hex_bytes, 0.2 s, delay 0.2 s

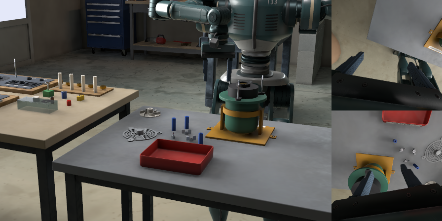R 177 362 1575, 0 100 0, -100 0 4, 68. L 684 289 1665, 0 100 0, -97 0 24, 110. Base. Camera 599, 0 29 96, 100 0 0

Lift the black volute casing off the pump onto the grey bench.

67F64E7C27F480E804628800800800800800800000800800800
